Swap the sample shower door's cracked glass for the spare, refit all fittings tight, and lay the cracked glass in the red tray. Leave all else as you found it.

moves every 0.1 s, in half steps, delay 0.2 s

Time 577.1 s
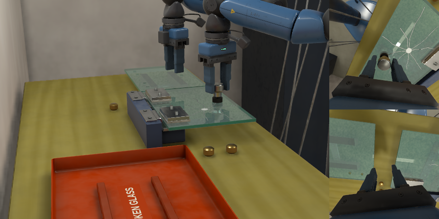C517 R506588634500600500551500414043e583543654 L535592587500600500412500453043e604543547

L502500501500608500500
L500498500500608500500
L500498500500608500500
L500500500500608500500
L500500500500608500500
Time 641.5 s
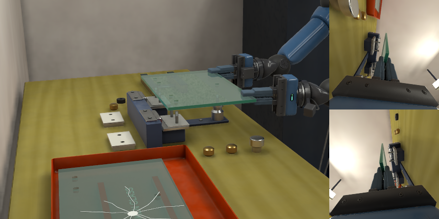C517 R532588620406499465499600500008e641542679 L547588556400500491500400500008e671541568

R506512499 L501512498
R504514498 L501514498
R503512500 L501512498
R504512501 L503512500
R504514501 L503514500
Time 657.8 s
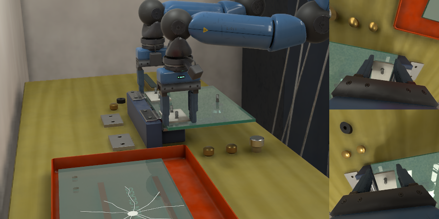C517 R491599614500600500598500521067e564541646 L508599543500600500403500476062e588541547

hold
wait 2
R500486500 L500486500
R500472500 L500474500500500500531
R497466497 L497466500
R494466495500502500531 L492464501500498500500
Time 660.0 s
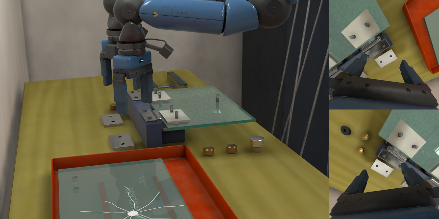C517 R469590598501600500583499444094e541532634 L480590547500600500451500413094e561532548

R479516485500534500500 L475514503500466500500
R483520489500536500500 L479520504500466500500
R488524490500536500500 L483524505500466500500
R491528492499534502500 L490528502500466500500
R494532495499534502500 L493532502502466501500
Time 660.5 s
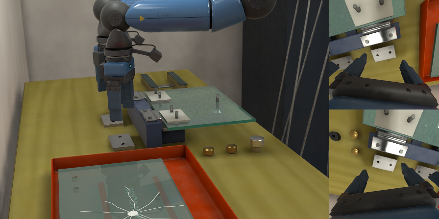C517 R463595593500600501559500420094e534526629 L473595548501600500483500401094e553526548

R498536499500534500500 L497538500502464501500
R500538500500534500500 L500538500499466502500
R500532500500528500500 L500532500499472502500
R500524500500520500500 L500524500500480500500
R500512500499512502500 L500512500500490500500
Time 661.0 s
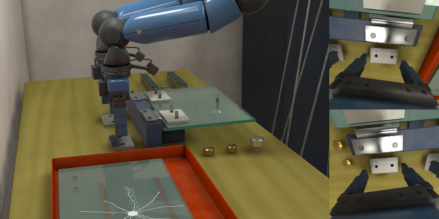C517 R461605592500600500530500405094e530523627 L472605549500600500516500401094e548523548

L500502500
hold
L500498500500500500500
R500500500
L500500500
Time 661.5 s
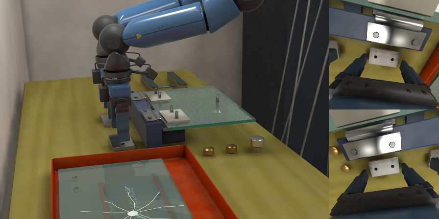C517 R461607592500600500523500403094e529522627 L472607549500600500523500403094e547522548

hold
hold
hold
R501506498 L500506500
R501514498 L500514500
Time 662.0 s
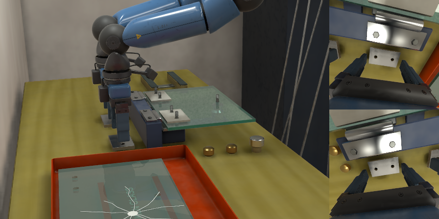C517 R461607592500600500523500403094e529522627 L471607549500600500523500403094e547522548

R500520500 L500518500
R500522500 L500520500
R500518500 L500518500
R500512500500500500482 L502514501500500500482
R502508501 L502508501
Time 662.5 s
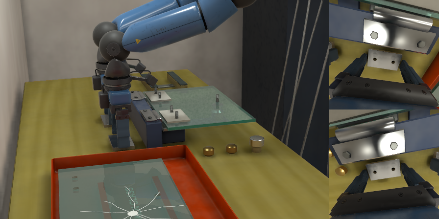C517 R461612592500600500523500403094e526520626 L471612549500600500523500403094e544520548

hold
hold
hold
hold
hold
R500484500 L500484500
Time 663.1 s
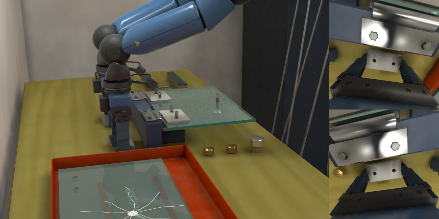C517 R461613592500600500523500403089e525519625 L471613549500600500523500403089e542518548

R500466500 L500468500
R500444500 L500444500
R503424500 L504424501
R510418503 L512418502
R519426505 L519426505
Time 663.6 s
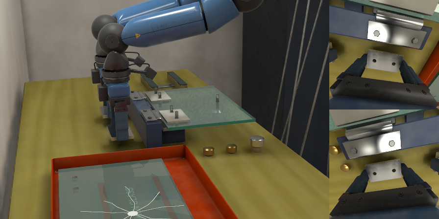C517 R461602592500600500523500403089e531524628 L471602549500600500523500403089e549524548

R534442509 L535442508
R548458513 L551458510
R570478518 L571478514
R586490524 L586490518
R592496526 L595496520
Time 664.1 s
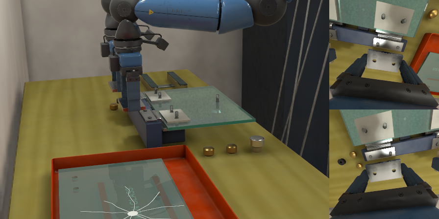C517 R470588595500600500523500403089e539530632 L480589551500600500523500403089e559530549

R591498524 L591498517
R572504519 L571504514
R547508512 L546508509
R521514506 L522514505
R504518501 L504518501
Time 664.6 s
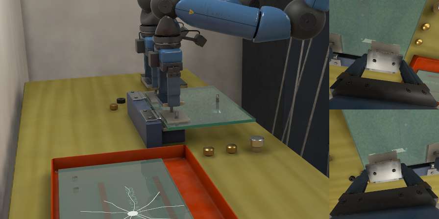C517 R493588601499600500523500403089e560540641 L503589555500600500523500403089e581539549

R498512499 L500512500
hold
hold
hold
hold
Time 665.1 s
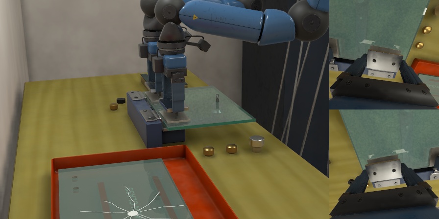C517 R494592601500600500523500403089e562540642 L505592555500600500523500403089e584540549

hold
hold
hold
hold
R502498501 L500498500
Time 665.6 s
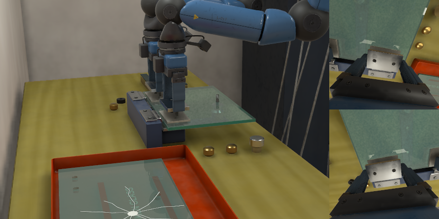C517 R494592601500600500523500403089e562540642 L505592555500600500523500403089e584540549

R503500503 L500500500
R502506501 L500506500
R500512500 L500510500
R500514500 L500512500
R500512500 L500512500
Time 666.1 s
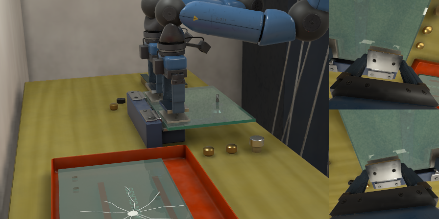C517 R494594602500600500523500403089e562540642 L505594555500600500523500403089e584540549

hold
hold
hold
hold
R503502500 L503502500
R503506500 L501506498
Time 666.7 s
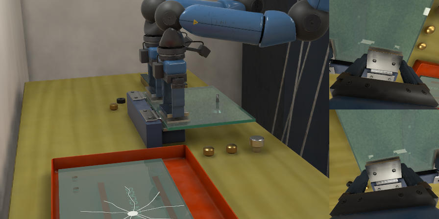C517 R494595602500600500523500403089e563540643 L505595555500600500523500403089e584540549

R500508500 L500508500
R500508500500500500510 L500508500500500500510
L502504501
hold
hold
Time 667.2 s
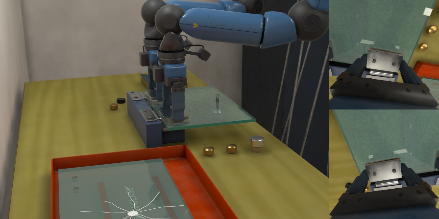C517 R494598601500600500523500403090e563540643 L505598555500600500523500403089e584540549

hold
hold
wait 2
R500488500 L500486500
R499474502500500500460 L501474498500498500460
R495468506500500500460 L506468492500498500460
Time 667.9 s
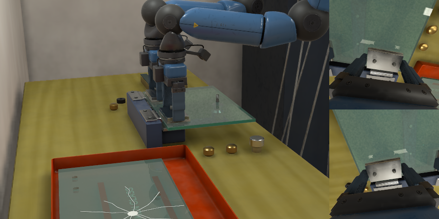C517 R494597601500600500523500403094e563540643 L505597555500600500523500403094e584540549

R487468516500500500460 L515468479500500500460
R468476536 L530478457500500500460
R450488555 L544490436500500500465
R439496566500500500460 L553498422
R436500569500500500473 L555502419
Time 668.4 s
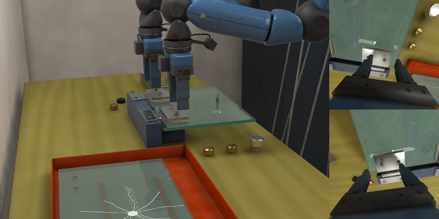C517 R489590607500600500523500403074e561540643 L510590548500600500524500403055e587541548

R444512563 L549512427
R456526552 L541524440
R468544536 L528544459
R482558522 L517560475
R492552509502500501500 L507554488
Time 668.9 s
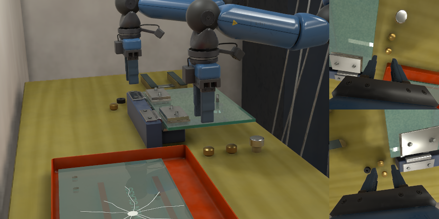C517 R474594624501600499523499403040e551538645 L523594529500600500524500403041e599542547

R497538503 L503538497
R500520500 L500520500
hold
hold
hold
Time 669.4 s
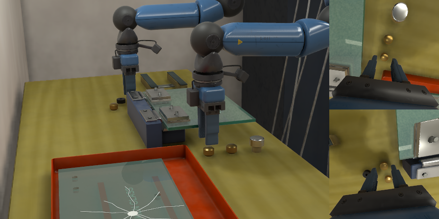C517 R472605626500600500523500403040e549537645 L524605527500600500524500403041e601543547

hold
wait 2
R503508500 L500508500
R504518501 L502518501
R503526503 L502526501
R502528501 L501530498
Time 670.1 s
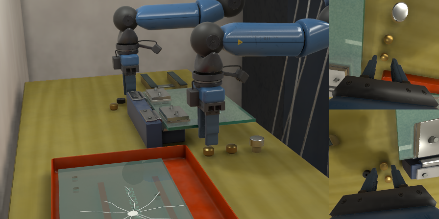C517 R472605626500600500523500403040e549537645 L524605527500600500524500403041e601543547

R500526500 L500526500
R500520500500500500473 L500520500500502500472
R500510500 L500510500
hold
hold
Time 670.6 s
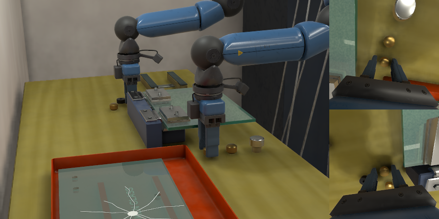C517 R473612626501600500523500403040e548537645 L524613527500600500523500403041e601543547

hold
hold
hold
hold
R500488500500490500500 L500492500500496500500
R500478500500480500500 L500482500500490500500
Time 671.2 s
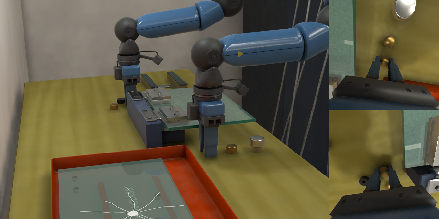C517 R473613626500600500523500403025e548537645 L524613527500600500523500403025e601543547

R500468500500472500500 L503468500500486500500
R502460501500466500500 L503456500500480500500
R502458501500464500500 L500448500500476500500
R500460500500464500500 L499446502500474500500
R501462498500464500500 L497448503500474500500
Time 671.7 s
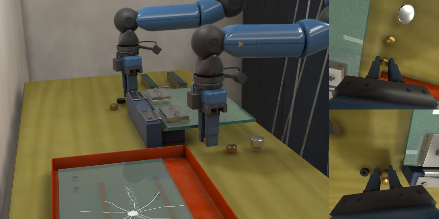C517 R473605626500600500546500411025e549537645 L524605526500600500536500407025e601543547

R503462497500464500500 L497452507500476500500
R504464495500466500500 L493458512500476500500
R505466494500464500500 L490464515500474500500
R508470493500464500500 L488470521500474500500
R512474492500464500500 L485476529500474500500
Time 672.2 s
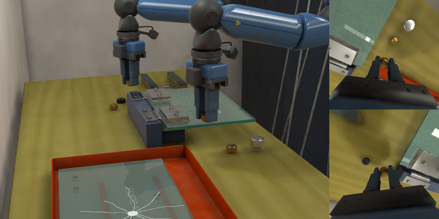C517 R473593625500600500576500435025e551538645 L523591529500600500560500420025e600542547

R514478489500464500500 L481482533500474500500
R517482485501466498500 L478488536502474501500
R519484482501466498500 L476494542503474500500
R521486481500464500500 L474498545501476498500
R522492479500464500500 L472498547500476500500
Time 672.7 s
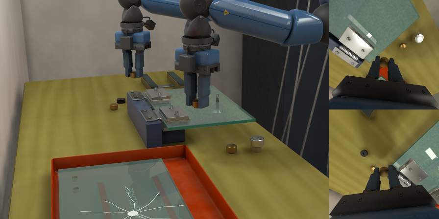C517 R477588622500600500592500461025e553538645 L518587537500600500577500436025e597542547

R524494476498464499500 L471498549502474501500
R529496474498464499500 L471498549502474501500
R529498474500466500500 L472498547500476500500
R530500473500466500500 L476500542500478500500
R529500474500468500500 L479500539502480501500
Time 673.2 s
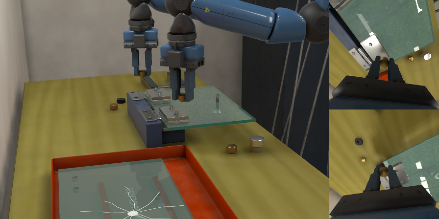C517 R484586616500600500600500496025e557539644 L510586551500600500590500456025e589541548

R529502474500468500500 L478504536502480501500
R527506476500466500500 L480508535500478500500
R521512484500466500500 L487514523500480500500
R513514490498468499500 L494516511500484500500
R505516494498478499500 L500514503
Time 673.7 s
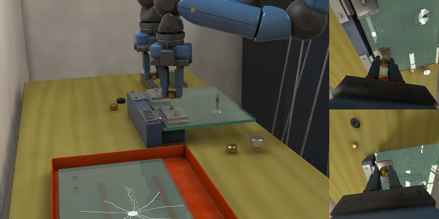C517 R492588608500600501595500531025e562541644 L504589561500600500597500477025e582540551

R501516498500490500500 L500512500500498500500
R500510500 L500508500
hold
hold
hold
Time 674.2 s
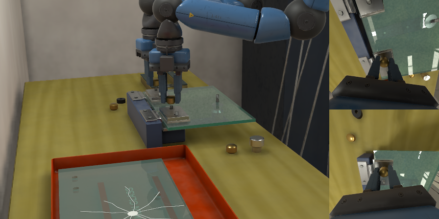C517 R493591608500600500591499541025e563541644 L503591562500600500598500481025e582540551

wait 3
R500500500 L500500497
R500502500 L501502496
R500506500 L501506498
R500508500 L500508500
R500510500 L500508500
R502510501 L500508500
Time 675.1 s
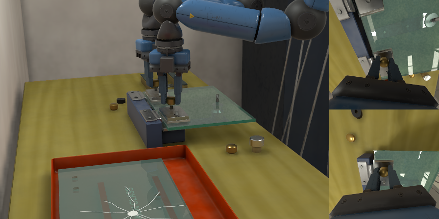C517 R492592608500600500591500541025e563541644 L503592561500600500598500481025e582540551

hold
hold
R500502500500544500500 L500502500500544500500
R500502500500588500500 L500502500500588500500
R500502500500604500500 L500502500500604500500
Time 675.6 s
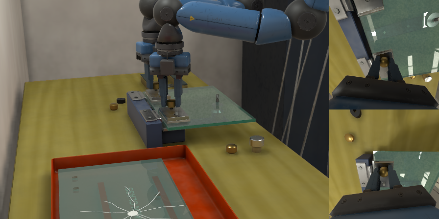C517 R492594608500600500591500541025e563541644 L503594561500600500598500481025e582540551

R500502500500606500500 L501502498500606500500
R500502500500606500500 L501502498500606500500
R500502500500606500500 L501502498500606500500
R500502500502606501500 L501502498500604500500
R500502500502606501500 L501502498500604500500
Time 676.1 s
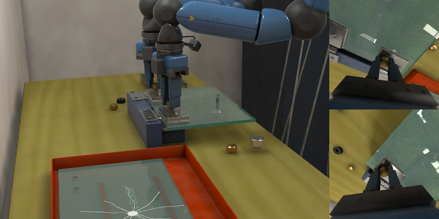C517 R492594608500600500587500451025e563541644 L503594562500600500543500410025e582540551

R500502500500606500500 L501502498500606500500
R500502500500606500500 L501502498500606500500
R500502500500606500500 L501502496500606500500
R500502500500606500500 L501502496500604500500
R500502500500606500500 L501502496500604500500
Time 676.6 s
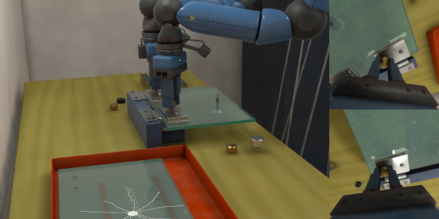C517 R493594608500600500505500400025e563541644 L503594562500600500446500416025e582540551

R500502500501604498500 L501502496500606500500
R500502500501604498500 L501502496498606499500
R500502500500606500500 L501502496498604499500
R500502500500606500500 L499502494500604500500
R500502500501604498500 L499502494500606500500
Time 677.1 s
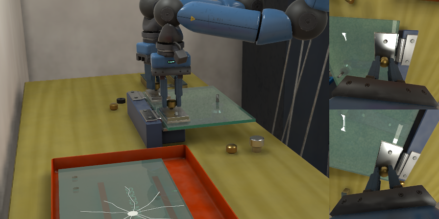C517 R492594608500600500418500443025e563541644 L503594562500600500400500501025e583540551

R500502500501604498500 L498502496497606500500
R500502500500604500500 L498502496499604502500
R500502500500606500500 L498502496499604502500
R500502500501598498510 L498502496499598502510
R500502500501560498508 L498502496500562500508
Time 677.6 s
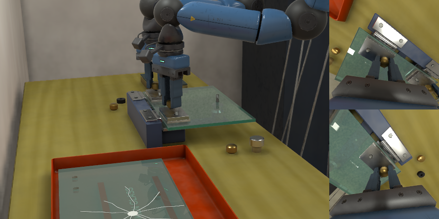C517 R492594608500600500408500539025e563541644 L504594562500600501447500585025e583540551

R500502500500520500500
hold
R500498497500500500500
hold
R500498500500492500500 L502498501499492502500
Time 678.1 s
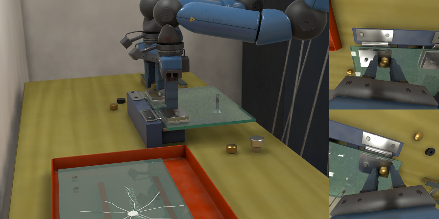C517 R492594608500600500436500577035e563541644 L503594561500600500492500600035e582540551

R500500500500452500500 L502498501500454500500
R500500500500412500500 L500500500500414500500
R500500500500396500500 L500500500500396500500
R500500500500392500500 L500500500500392500500
R500500500500392500500 L500500500500392500500
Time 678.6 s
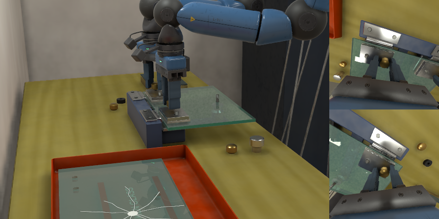C517 R492594608500600500409500541033e563541644 L503594561500600500449500586033e583540551

R500498500500392500500 L500498500500392500500
R502498501500392500500 L500498500500392500500
R502500501500392500500 L500500500500390500500
R500500500500390500500 L500500500500390500500
R500500500500390500500 L500500500500392500500
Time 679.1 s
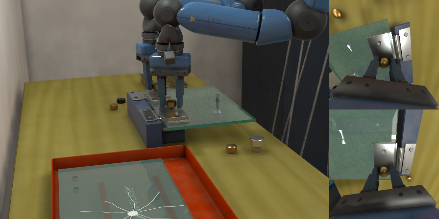C517 R492594608500600500413500451033e563541644 L503594561500600500400500510033e583540551

R500500500501392498500 L500500500500392500500
R500500500501392498500 L500500500500392500500
R500500500500392500500 L502498501500392500500
R500500500500392500500 L502498501500392500500
R500498500500392500500 L500500500500392500500
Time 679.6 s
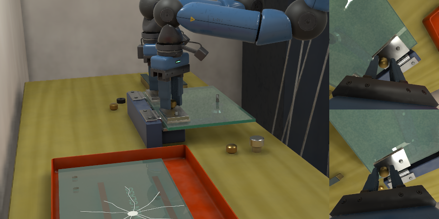C517 R492594608500600500500500400033e563541644 L503594561500600500442500418033e583540551

R500498500500392500500 L500500500500392500500
R500500500500392500500 L500500500502392501500
R501500498500392500500 L500500500502392501500
R503500500500392500500 L500500500500392500500
R502500501500392500500 L500498500500392500500
